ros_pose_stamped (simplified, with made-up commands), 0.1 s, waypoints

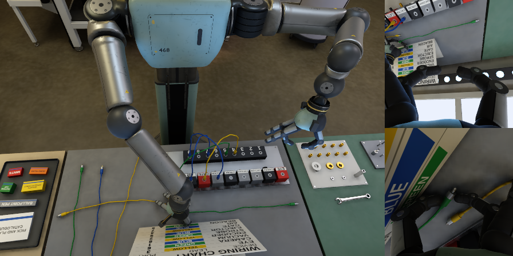R 551 -35 1, -3 -3 -100, -73 -68 4, 19, tips 0 -20 129, 23 102 129, 0 16 131, -23 100 131. L 450 377 371, 32 -12 -94, 34 94 0, 25, tips 0 22 129, 23 -102 129, 0 -20 130, -23 -103 129. Base. Camera 808 -51 1049, -56 10 -83, 10 99 5
right_pose: {position: {x: 0.5508, y: -0.0350, z: 0.0009}, orientation: {x: 0.918, y: -0.397, z: -0.010, w: 0.018}}
right_gripper: {position: 0.0187}
right_thumb: {thumb_x: 0.0000, thumb_y: -0.0203, thumb_z: 0.1288}
right_index: {index_x: 0.0230, index_y: 0.1024, index_z: 0.1292}
right_middle: {middle_x: 0.0000, middle_y: 0.0161, middle_z: 0.1310}
right_ring: {ring_x: -0.0230, ring_y: 0.1001, ring_z: 0.1315}
left_pose: {position: {x: 0.4505, y: 0.3774, z: 0.3709}, orientation: {x: 0.170, y: 0.970, z: -0.032, w: 0.173}}
left_gripper: {position: 0.0245}
left_thumb: {thumb_x: 0.0000, thumb_y: 0.0221, thumb_z: 0.1288}
left_index: {index_x: 0.0230, index_y: -0.1022, index_z: 0.1294}
left_middle: {middle_x: 0.0000, middle_y: -0.0201, middle_z: 0.1305}
left_ring: {ring_x: -0.0230, ring_y: -0.1027, ring_z: 0.1289}
base: {forward: 0.0000, left: 0.0000, turn_left: 0.000}

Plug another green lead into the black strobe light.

right_pose: {position: {x: 0.5492, y: -0.0357, z: -0.0002}, orientation: {x: 0.917, y: -0.397, z: -0.011, w: 0.021}}
right_gripper: {position: 0.0089}
right_thumb: {thumb_x: 0.0000, thumb_y: -0.0159, thumb_z: 0.1288}
right_index: {index_x: 0.0230, index_y: 0.1010, index_z: 0.1305}
right_middle: {middle_x: 0.0000, middle_y: 0.0090, middle_z: 0.1300}
right_ring: {ring_x: -0.0230, ring_y: 0.1022, ring_z: 0.1297}
left_pose: {position: {x: 0.4503, y: 0.3772, z: 0.3711}, orientation: {x: 0.170, y: 0.970, z: -0.032, w: 0.173}}
left_gripper: {position: 0.0252}
left_thumb: {thumb_x: 0.0000, thumb_y: 0.0224, thumb_z: 0.1287}
left_index: {index_x: 0.0230, index_y: -0.1029, index_z: 0.1296}
left_middle: {middle_x: 0.0000, middle_y: -0.0210, middle_z: 0.1301}
left_ring: {ring_x: -0.0230, ring_y: -0.1023, ring_z: 0.1291}
base: {forward: -0.0006, left: -0.0001, turn_left: 0.000}
